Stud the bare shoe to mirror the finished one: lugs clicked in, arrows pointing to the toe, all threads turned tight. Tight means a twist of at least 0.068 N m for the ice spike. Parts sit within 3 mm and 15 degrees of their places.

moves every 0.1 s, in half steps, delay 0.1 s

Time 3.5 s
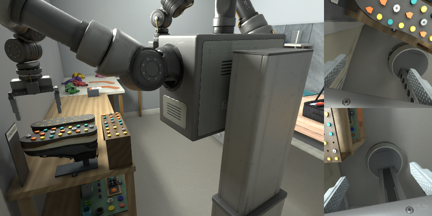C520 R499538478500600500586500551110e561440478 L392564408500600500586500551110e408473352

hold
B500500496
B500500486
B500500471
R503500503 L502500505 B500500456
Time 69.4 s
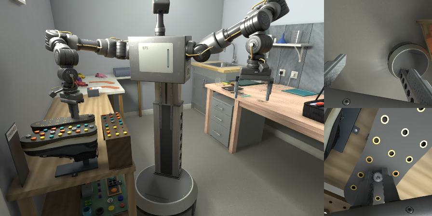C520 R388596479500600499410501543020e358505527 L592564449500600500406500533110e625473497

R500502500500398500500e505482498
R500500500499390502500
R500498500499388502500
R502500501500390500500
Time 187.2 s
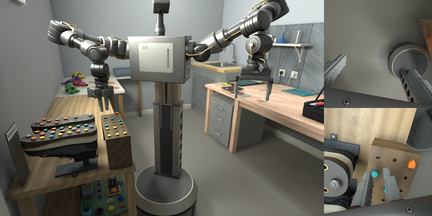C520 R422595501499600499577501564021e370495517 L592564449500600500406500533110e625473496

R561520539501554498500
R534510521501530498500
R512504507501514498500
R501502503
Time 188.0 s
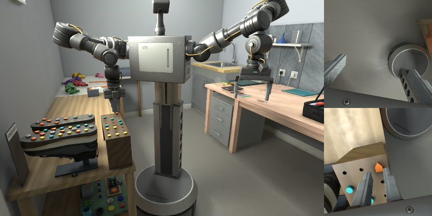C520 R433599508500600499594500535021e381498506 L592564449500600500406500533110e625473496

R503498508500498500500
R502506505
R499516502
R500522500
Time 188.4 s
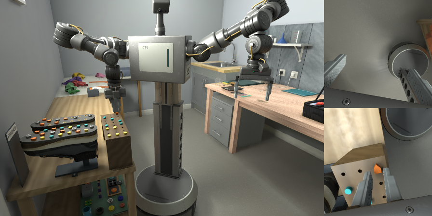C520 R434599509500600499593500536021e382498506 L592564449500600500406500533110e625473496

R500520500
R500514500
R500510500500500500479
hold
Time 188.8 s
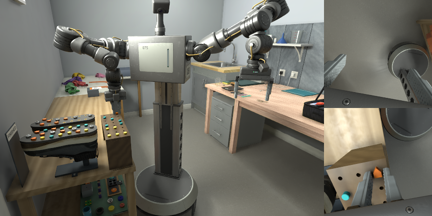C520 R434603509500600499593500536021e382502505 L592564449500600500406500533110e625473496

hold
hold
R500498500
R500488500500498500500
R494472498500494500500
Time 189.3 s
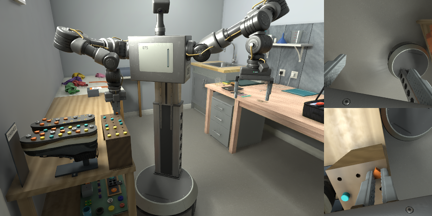C520 R434603509500600500593500536012e382503505 L592564449500600500406500533110e625473496

R480452491500480500500
R462438482500460500500
R437444469500436500500e439452565
R418460458500416500500e433472571
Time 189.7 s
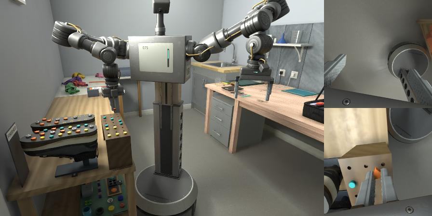C520 R430595507500600499587501549012e377495510 L592564449500600500406500533110e625473496

R407482454502406501500e435494566
R406494451500402500500e448508556
R406502451499402502500e455508548
R408502452499402502500e466506540
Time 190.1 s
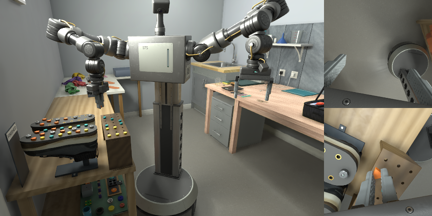C520 R413590498501600500542500591012e364493524 L592564449500600500406500533110e625473496

R415500455499408502500e477504529
R423500461499418502500e484502522
R446500473499442502500
R471500486499466502500
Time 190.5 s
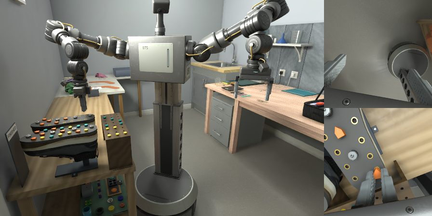C520 R395590489500600500480500598012e359494530 L592564449500600500406500533110e625473496

R490500493
R499500497500496500500
hold
hold
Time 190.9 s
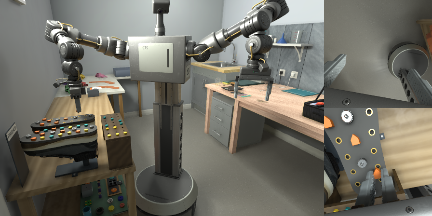C520 R391590487500600500466500594012e358494531 L592564449500600500406500533110e625473496

hold
R499510502
R501520503
R501524503
R500520500
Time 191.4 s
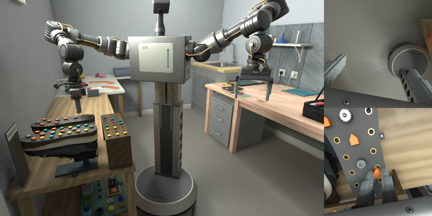C520 R391592487500600500466500594012e358495531 L592564449500600500406500533110e625473496

R500516500
R500512500
hold
R500502500
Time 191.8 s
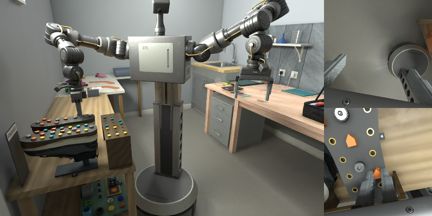C520 R391595487500600500466500594012e358497530 L592564449500600500406500533110e625473496

hold
hold
R500520500
R500536500
R499536502
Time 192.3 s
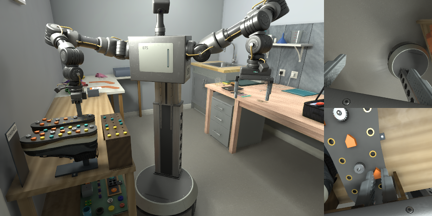C520 R391596487500600499466500594012e358498529 L592564449500600500406500533110e625473496

R502532501
R499512502
R499496502
R501492503
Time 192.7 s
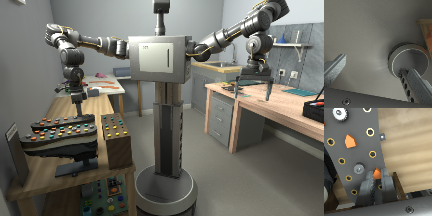C520 R391597487500600499465500594012e358499529 L592564449500600500406500533110e625473496

hold
hold
hold
hold
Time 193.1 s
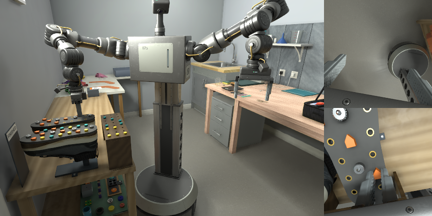C520 R391597487500600500465500594012e358498530 L592564448500600500406500533110e625473497

R499494502500500500510 L500500500
R499494502500500500504
R502494501 L501500503
R502496501 L501500503
R500490500
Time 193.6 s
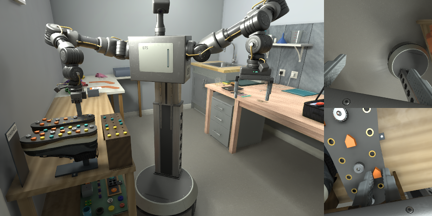C520 R391596487500600500465500594016e358498530 L592564449500600500406500533110e625473496

R502484501500502500505
R515478504500508500500
R537478511500518500500
R571486522500536500500e524482475
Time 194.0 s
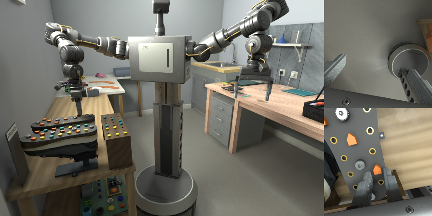C520 R392593487500600500468500595021e358496530 L592564449500600500406500533110e625473496

R599498527500550500500
R611512530500556500500
R603526529500554500500
R571532522501538498500
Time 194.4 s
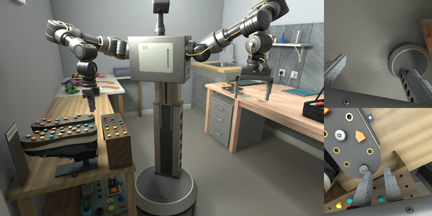C520 R410592492500600499498501600021e365494522 L592564449500600500406500533110e625473496

R540532513501522498500
R513520506
R503508503500504500500
hold
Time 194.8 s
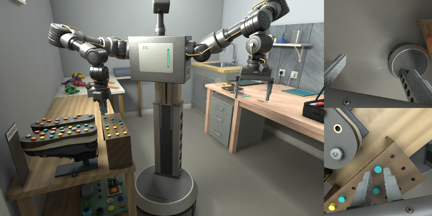C520 R420598495500600500516500599021e371499515 L592564449500600500406500533110e625473496

hold
hold
R498512499
R498522499
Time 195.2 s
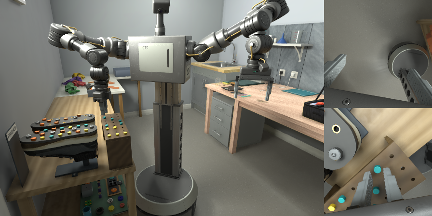C520 R420598496500600500517500599021e371499515 L592564449500600500406500533110e625473496

R500526500
R500522500
R500516500
R500510500
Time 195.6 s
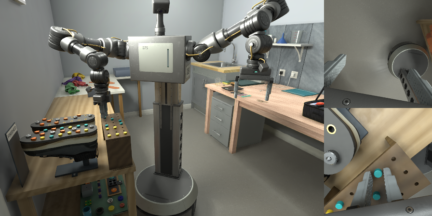C520 R420602495500600500517500599021e371503513 L592564449500600500406500533110e625473496

hold
hold
R500500500500500500479
hold
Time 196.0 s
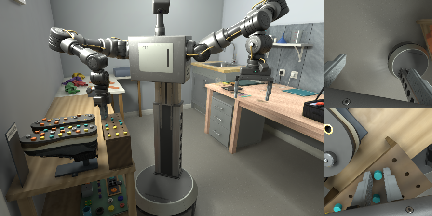C520 R420603495500600500517500599021e371504513 L592564449500600500406500533110e625473496

hold
hold
R500498500
R497486501
R494472498e495470511
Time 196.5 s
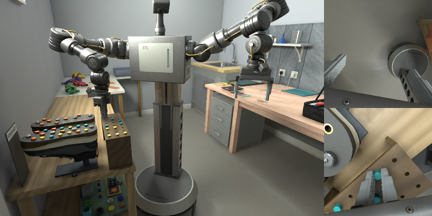C520 R420603495500600500517500599013e371504513 L592564449500600500406500533110e625473496

R480450487
R460436476
R434442461
R414460448
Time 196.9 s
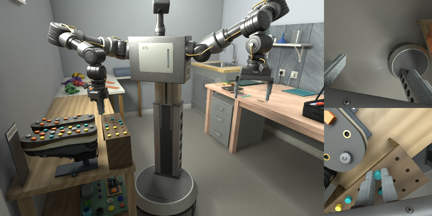C520 R416594493500600500517500599013e369496518 L592564449500600500406500533110e625473496

R403482441
R400496438
R400504438e489504511
R402502439
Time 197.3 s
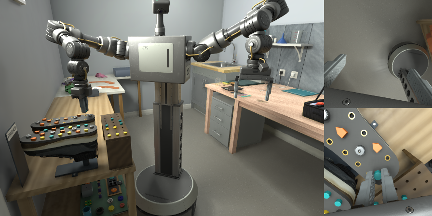C520 R398589481500600500517500599013e363495525 L592564449500600500406500533110e625473496

R404502439
R406504440
R410504442
R420502448
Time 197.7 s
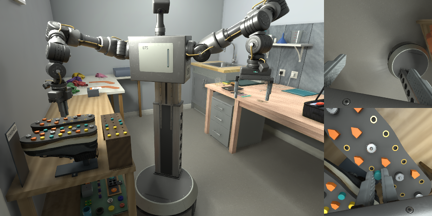C520 R378590469500600500517500599013e363496524 L592564449500600500406500533110e625473496

R443502465
R469500480
R488500493
hold
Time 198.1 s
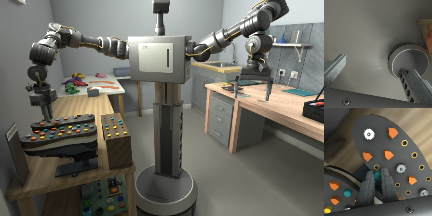C520 R366590461500600500517500599013e366498520 L592564448500600500406500533110e625473496

R502500501
hold
hold
R500510500
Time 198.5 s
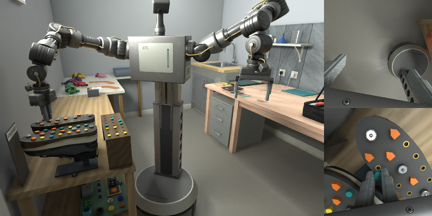C520 R365590461500600500517500599013e366498519 L592564449500600500406500533110e625473496

R502520501
R502524501
R501520498
R501516498
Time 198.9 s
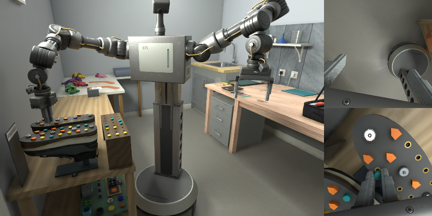C520 R366594461500600500517500599013e366500519 L592564449500600500406500533110e625473496

R500512500
hold
hold
R500508500501500498500
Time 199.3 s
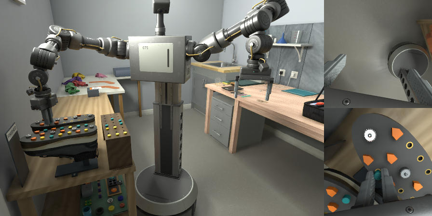C520 R366595461499600499517501599013e366501518 L592564449500600500406500533110e625473496

hold
hold
R500498500
R500486500
R500476500
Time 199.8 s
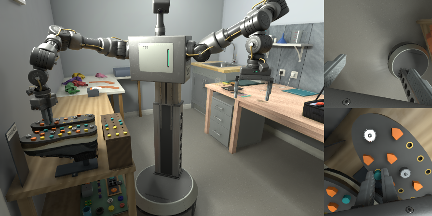C520 R366595461500600500517500599013e366501519 L592564449500600500406500533110e625473496

R499472502
R501480503
hold
R500500500
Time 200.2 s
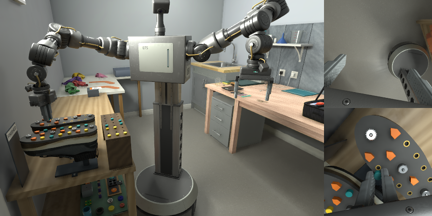C520 R366590461500600500517500599013e366499519 L592564449500600500406500533110e625473496

hold
hold
hold
hold
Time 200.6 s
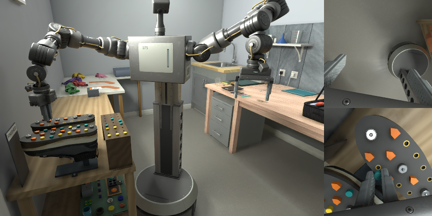C520 R365590461500600500517500599013e366499519 L592564448500600500406500533110e625473496

hold
R499500502
hold
hold
hold
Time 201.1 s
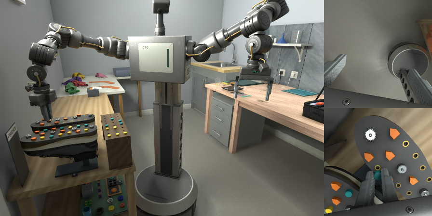C520 R365590461500600500517500599013e366498520 L592564449500600500406500533110e625473496

R500508500
R500518500
R500524500
R500522500
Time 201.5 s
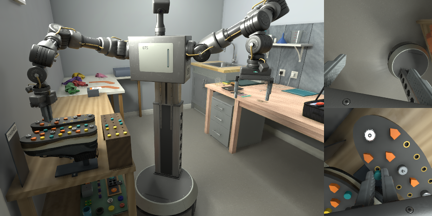C520 R366592461500600500517500599013e366500519 L592564449500600500406500533110e625473496

R500516500
R500512500
hold
hold
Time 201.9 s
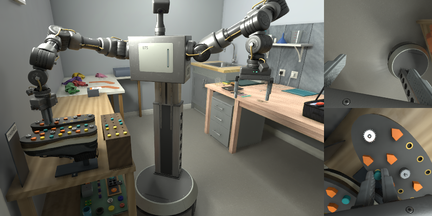C520 R365595461500600499517501599013e366501519 L592564449500600500406500533110e625473496

hold
R500508500
hold
hold
R502502501
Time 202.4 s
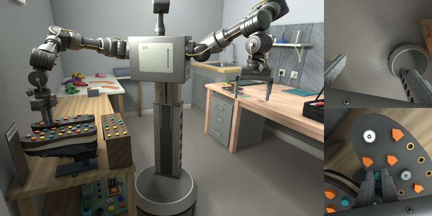C520 R365596461500600500517500599013e366502519 L592564449500600500406500533110e625473496

R501502503
R501504503
R502506501
hold
R500508500
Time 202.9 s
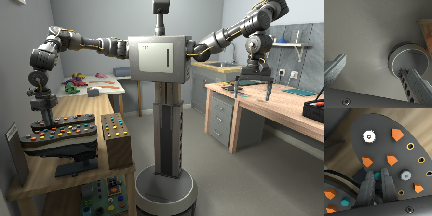C520 R365596461500600499517501599013e366502519 L592564449500600500406500533110e625473496

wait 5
R498506499
R499506502
hold
R501508503
R502508501
hold
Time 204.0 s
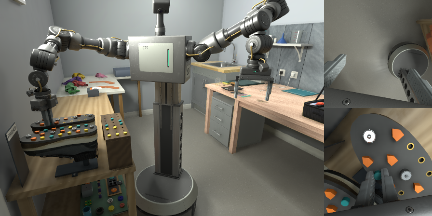C520 R365596461500600499517501599013e365502519 L592564449500600500406500533110e625473496

R502506501
R501506498
hold
R501508498
R499508497
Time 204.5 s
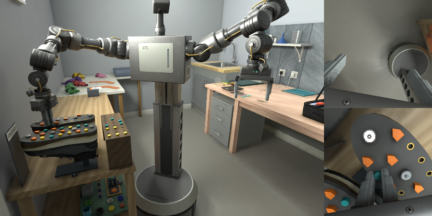C520 R365596461500600500517500599013e366502518 L592564449500600500406500533110e625473496

R496506498
R497506501
R497508501
R495508502
R497508503
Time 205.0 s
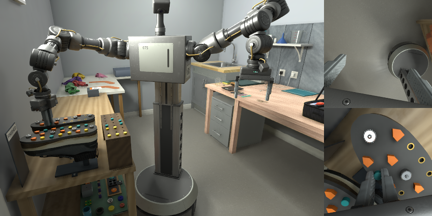C520 R365596461500600500517500599013e366502519 L592564449500600500406500533110e625473496

R498506506
R499508506
hold
hold
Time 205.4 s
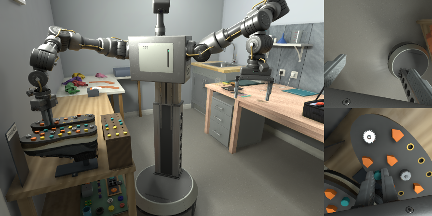C520 R365596461500600499517501599013e365502519 L592564449500600500406500533110e625473496

R502508505 L498500499
R504508506
R505508504 L500500500
R506508502
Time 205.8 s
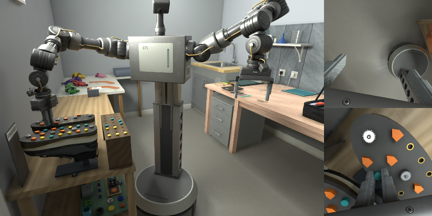C520 R365596461500600499517501599013e365502519 L592564448500600500406500533110e625473496

R507508503
R508506501
R507506499 L500500500
R507508499
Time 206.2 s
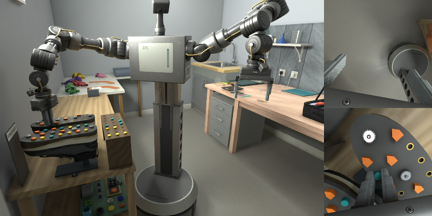C520 R365596461499600499517501598013e365502519 L592564449500600500406500533110e625473496

R508508497
R508506497
R504506495
R505506493
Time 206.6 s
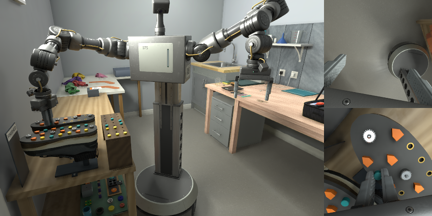C520 R365596461499600500518500598013e366502518 L592564449500600500406500533110e625473496

R503506493
R502506494
R501506494
R499506493
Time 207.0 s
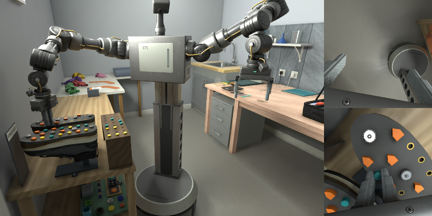C520 R365596461500600500517500598013e367502518 L592564449500600500406500533110e625473496

R496506494
hold
R495506496
R494508498
R494508499
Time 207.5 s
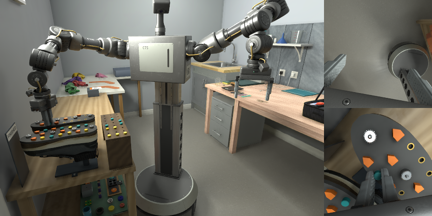C520 R365596461500600500517500599013e366503518 L592564449500600500406500533110e625473496

R493506501 L497500497
R494506504
R493508506
R495508507
